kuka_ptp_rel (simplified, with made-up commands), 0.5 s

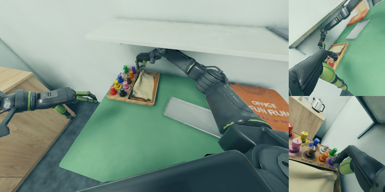R joints 77 26 -70 53 103 -46 -38, 694 -104 98, 20 25 -95, 60 73 32, 0, tips 14 46 120, 25 50 126, 4 52 126, -10 42 60, -22 40 54. L joints 70 83 -65 129 115 -47 -29, 366 193 153, 11 -26 -96, -39 88 -28, 96, tips 15 12 123, 24 -106 124, 6 -106 125, -10 -41 66, -21 -39 59. Torso joints 335. Base. Head -12 50. Camera 98 -15 499, 63 -14 -77, -21 -98 0

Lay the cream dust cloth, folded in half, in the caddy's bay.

R: PTP_REL {A1 0.07, A2 -0.01, A3 0.15, A4 -0.26, A5 0.11, A6 -0.22, A7 -0.25}
R: SET_index({index_x -0.4, index_y -1.0, index_z -0.9})
L: PTP_REL {A1 0.10, A2 -0.38, A3 0.02, A4 0.23, A5 -0.61, A6 0.06, A7 0.83}
L: GRIP(95.8)
